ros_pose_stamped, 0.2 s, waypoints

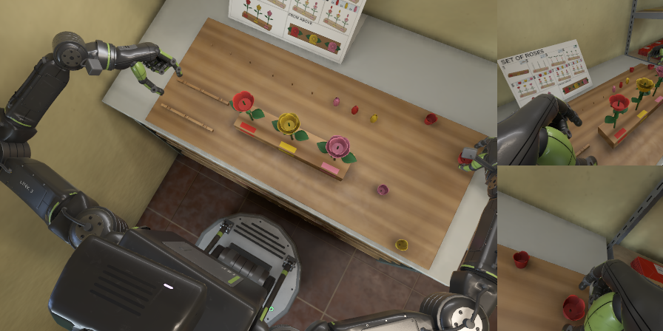R 652 -438 73, 4 21 -98, 98 -18 1, 36, tips 15 12 125, 15 82 125, 6 43 74, -10 41 66, -22 39 60. L 418 314 269, -11 -52 -85, -95 30 -7, 31, tips 15 -15 125, 15 -79 126, 6 -44 74, -10 -40 66, -22 -39 59. Base. Camera 231 -142 1017, 12 22 -97, 49 -86 -14
right_pose: {position: {x: 0.6518, y: -0.4376, z: 0.0730}, orientation: {x: -0.763, y: -0.638, z: -0.083, w: 0.066}}
right_gripper: {position: 0.0358}
right_thumb: {thumb_x: 0.0153, thumb_y: 0.0119, thumb_z: 0.1245}
right_index: {index_x: 0.0151, index_y: 0.0819, index_z: 0.1253}
right_middle: {middle_x: 0.0062, middle_y: 0.0434, middle_z: 0.0740}
right_ring: {ring_x: -0.0097, ring_y: 0.0406, ring_z: 0.0658}
right_little: {little_x: -0.0216, little_y: 0.0390, little_z: 0.0596}
left_pose: {position: {x: 0.4184, y: 0.3144, z: 0.2689}, orientation: {x: 0.561, y: -0.780, z: 0.188, w: 0.203}}
left_gripper: {position: 0.0310}
left_thumb: {thumb_x: 0.0147, thumb_y: -0.0151, thumb_z: 0.1247}
left_index: {index_x: 0.0148, index_y: -0.0785, index_z: 0.1257}
left_middle: {middle_x: 0.0064, middle_y: -0.0437, middle_z: 0.0743}
left_ring: {ring_x: -0.0098, ring_y: -0.0398, ring_z: 0.0658}
left_little: {little_x: -0.0217, little_y: -0.0394, little_z: 0.0592}
base: {forward: 0.0000, left: 0.0000, turn_left: 0.000}

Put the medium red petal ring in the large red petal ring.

right_pose: {position: {x: 0.6545, y: -0.4409, z: 0.0659}, orientation: {x: -0.763, y: -0.638, z: -0.083, w: 0.065}}
right_gripper: {position: 0.0360}
right_thumb: {thumb_x: 0.0154, thumb_y: 0.0121, thumb_z: 0.1245}
right_index: {index_x: 0.0151, index_y: 0.0821, index_z: 0.1253}
right_middle: {middle_x: 0.0063, middle_y: 0.0434, middle_z: 0.0741}
right_ring: {ring_x: -0.0097, ring_y: 0.0407, ring_z: 0.0658}
right_little: {little_x: -0.0214, little_y: 0.0390, little_z: 0.0595}
left_pose: {position: {x: 0.4185, y: 0.3145, z: 0.2688}, orientation: {x: 0.561, y: -0.780, z: 0.188, w: 0.203}}
left_thumb: {thumb_x: 0.0147, thumb_y: -0.0152, thumb_z: 0.1247}
left_index: {index_x: 0.0148, index_y: -0.0786, index_z: 0.1257}
left_middle: {middle_x: 0.0065, middle_y: -0.0437, middle_z: 0.0744}
left_ring: {ring_x: -0.0098, ring_y: -0.0397, ring_z: 0.0658}
left_little: {little_x: -0.0216, little_y: -0.0394, little_z: 0.0592}
base: {forward: -0.0001, left: 0.0002, turn_left: 0.000}
